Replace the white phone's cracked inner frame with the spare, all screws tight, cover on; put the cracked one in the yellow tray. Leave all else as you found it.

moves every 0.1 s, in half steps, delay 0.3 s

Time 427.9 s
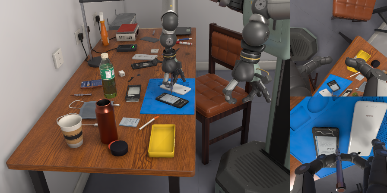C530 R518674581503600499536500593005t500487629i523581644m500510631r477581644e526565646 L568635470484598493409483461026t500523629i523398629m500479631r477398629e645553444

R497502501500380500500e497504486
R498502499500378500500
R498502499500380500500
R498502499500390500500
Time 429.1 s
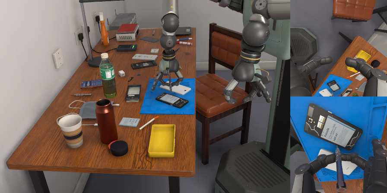C530 R517673581500600504402499518005t500487629i523581644m500510631r477581644e526563641 L568635470484598493409482461026t500523629i523398629m500479631r477398629e645553444

R504498505500614500500e496518514
R503498502500618500500
R506498501500618500500
R505500503500620500500
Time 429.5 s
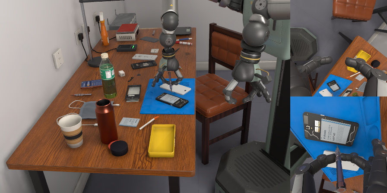C530 R517672581502600503421500561005t500487629i523581644m500510631r477581644e526565644 L568635470484598493409482461026t500523629i523398629m500479631r477398629e645553444

R506500501500620500500e498520515
R505498499500618500500
R504498498502618501500
R504500498502618501500
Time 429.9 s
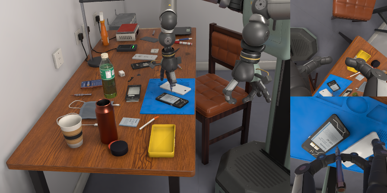C530 R518672582504600500497500600005t500487629i523581644m500510631r477581644e526570649 L568635470484598493409483461026t500523629i523398629m500479631r477398629e645553444

R504500498500618500500e499514506
R504498498499618502500
R504498498500618500500
R501498498500620500500e498508499
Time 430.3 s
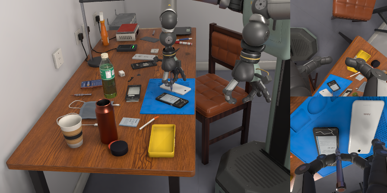C530 R518672581502600497576500565005t500487629i523581644m500510631r477581644e525574651 L568635470484598493409483461026t500523629i523398629m500479631r477398629e645553444

R499498497500620500500e500490488
R498498496500618500500
R498498499500618500500e498500485
R497500501500618500500e499488483
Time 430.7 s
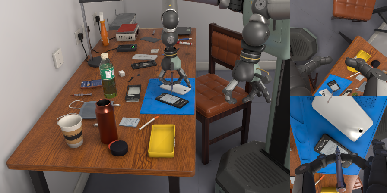C530 R518672580499600496598500481005t500487629i523581644m500510631r477581644e525575651 L568635470484598493409483461026t500523629i523398629m500479631r477398629e645553444

R498498499500618500500
R497498501500620500500e499488478
R498500503500618500500e500486481
R496498502500618500500
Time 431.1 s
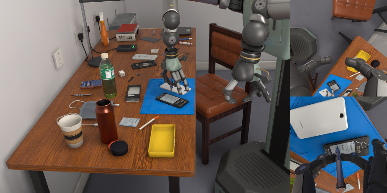C530 R517672579496600498548500412005t500487629i523581644m500510631r477581644e525574649 L568635470484598493409482461026t500523629i523398629m500479631r477398629e645553444

R498498503500618500500e499492486
R500498504500620500500
R500498504502618501500e497504493
R500500507500610500500
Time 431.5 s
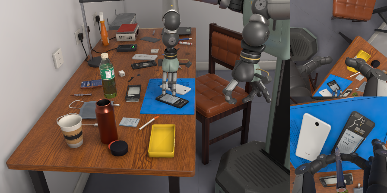C530 R517672580496600501461500408005t500487629i523581644m500510631r477581644e525572646 L568635470484598493409483461026t500523629i523398629m500479631r477398629e645553444

R501498503499570502500
hold
R502498501
hold
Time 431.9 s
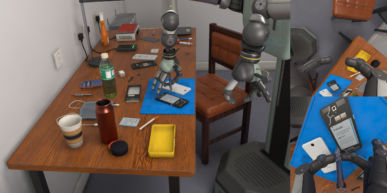C530 R516672581498600504406500465005t500487629i523581644m500510631r477581644e524573646 L568635470484598493409482461026t500523629i523398629m500479631r477398629e645553444

hold
R502508501
R502514501502500501500
R502510501
R502502501500492500500
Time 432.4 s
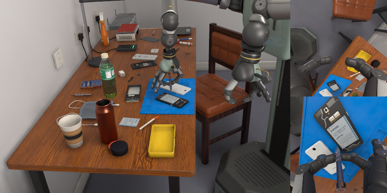C530 R516672581498600504405499470005t500487629i523581644m500510631r477581644e524574646 L568635470484598493409482461026t500523629i523398629m500479631r477398629e645553444

R502502501500450500500e501490494
R503502499500406500500
R504502498500386500500e503484495
R504502500500382500500
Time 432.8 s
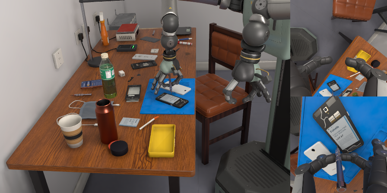C530 R516674580498600504407499463005t500487629i523581644m500510631r477581644e524573645 L568635470484598493409482461026t500523629i523398629m500479631r477398629e645553444

R504502500500380500500
R504502500501380498500e503486507
R504502500501380498500
R505502503500378500500e505484503
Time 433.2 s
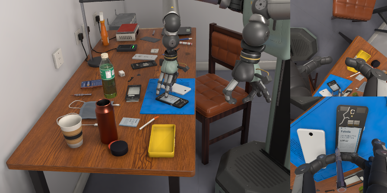C530 R517674580495600501476500403005t500487629i523581644m500510631r477581644e525570645 L568635470484598493409483461026t500523629i523398629m500479631r477398629e645553444

R505502503498380499500
R505502503498380499500
R506502506500382500500e504486500
R506502506500380500500e505480496
